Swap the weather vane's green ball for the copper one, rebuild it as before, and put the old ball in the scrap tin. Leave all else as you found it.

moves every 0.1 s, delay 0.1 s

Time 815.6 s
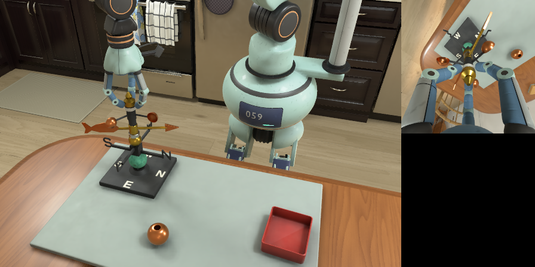C536 R459612442500600500484500401030t500478646i523511647m482511646e522507483

R500499500500553500500m501498500
R500499500500554500500m501499500
R500500500499554500500
R500500500499554500500
R501500500500554499500
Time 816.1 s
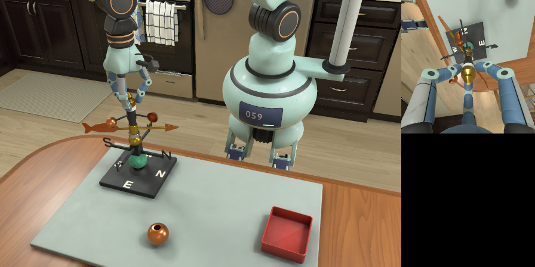C536 R458612442500600500407500463029t500478646i523511647m483511646e522507483

R501500499500554499500m499500500
R500500499500553500500i499500500m498501500
R500500500500554500500
R500499500499553500500
R499499500499554500500t500499500i499501500
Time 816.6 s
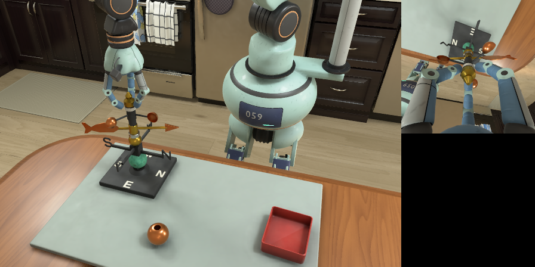C536 R459612442500600500420500559030t500478646i522511647m481511646e522507483

R499500500500553500500m499500501
R500500500500555499500t500499500
R500500500500554499500t500499500m498500500
R500500500500554500500m499500500
R500500500500554500500
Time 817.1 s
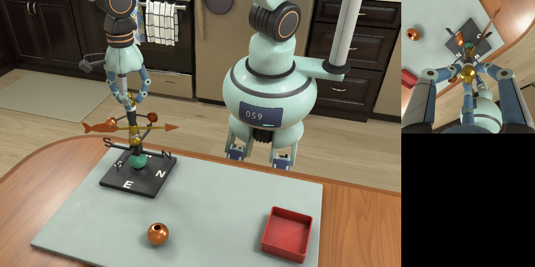C536 R458612442500600500509500600031t500477646i522512647m480512647e522507483

R500500500500550500500
R500500500500531500500
hold
hold
hold
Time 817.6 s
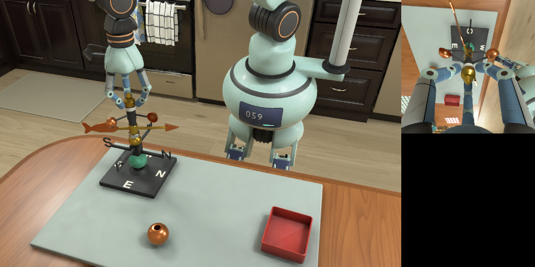C536 R458612442500600500571500571032t500476646i522512647m479512646e522507483

R500500500500498500500t500505500i494497499m504498500
R500500500500496500500
R500500500500495500500t500505500m504498500
R500500500500491500500t500500501i500501500m504498500
R500500500500474500500t500503499i496498499m504498499
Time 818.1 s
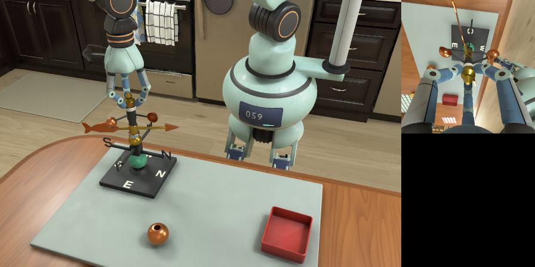C536 R458612442500600500567500574025t500480647i518510647m482510647e522507483

R500500500500456500500t500509496i489493495m511494495
R500500500500447500500t500514493i483489491m516492491
R500500500500445501500t500516492i482488489m519491489
R500499500500446501500m519492489
R500499500500445500500t500514493
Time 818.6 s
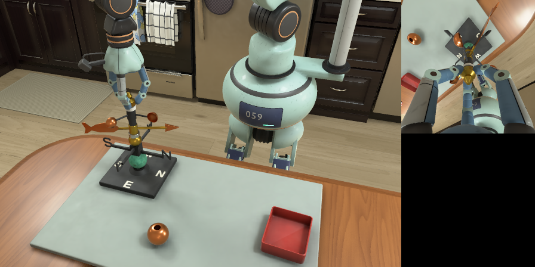C536 R459612442500600500496500600021t500482646i516510646m483507646e522507483

R500499500500446500500i483487489
R500499500500446501500
R500499500500446501500
R500499500500447500500i484487490m519494490
R500499500500446500500
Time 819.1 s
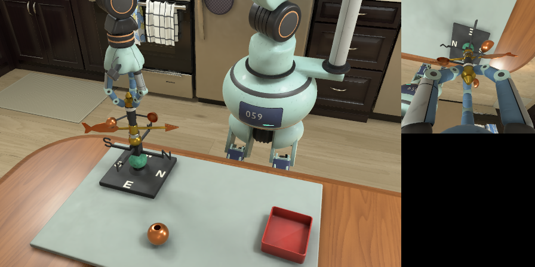C536 R459612442500600500412500548021t500482646i516510646m483507646e522507483

R500499500500446500500
R500499500500446501500
R500499500500446501500
R500499500501446500500
R500499500501447500500i484486489m520494489
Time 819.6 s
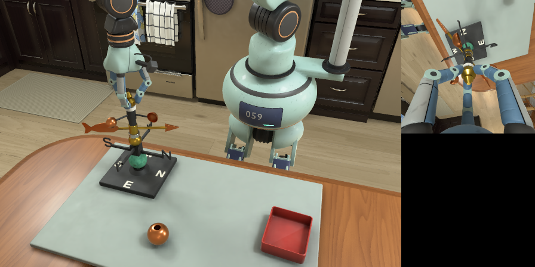C536 R459612442500600500414500450021t500482646i516510646m484508646e522507483

R500499500500446500500
R500499500500446500500
R500499500500446501500
R500499500500446501500
R501499500500446500500
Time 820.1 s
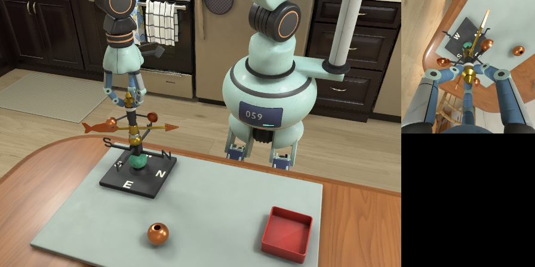C536 R458612442500600500498500400021t500482646i517509646m484509646e522507483

R501499500500445500500
R501499500500447501500
R501499500500447501500
R500499500500446500500
R500499500500445500500m519494490
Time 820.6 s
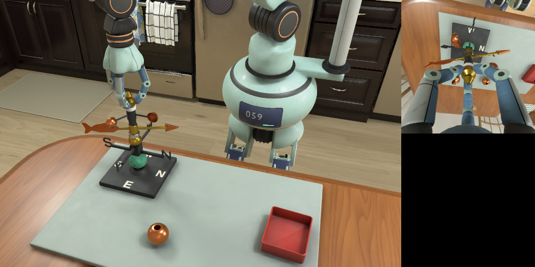C536 R458612442500600500584500446021t500482646i517509646m484509646e522507483

R501499501500446501500
R501499501500449501500
R500499501500468500500
R500499501
hold
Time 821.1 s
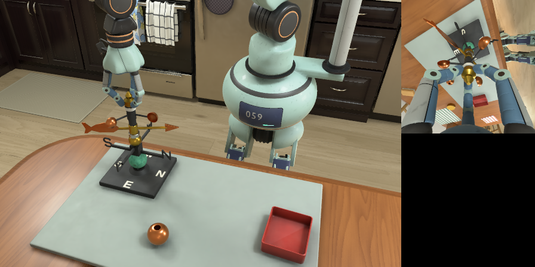C536 R458612442500600500595500531021t500482646i517509646m485509646e522507483

hold
R500499501500502500500t500507497i491493496m510497496
R500499501500505500500t500501500i499500500m501500500
R500499501500506500500t500498500i502501500m498501500
R500500501500509500500t500497500i503502500m497502500
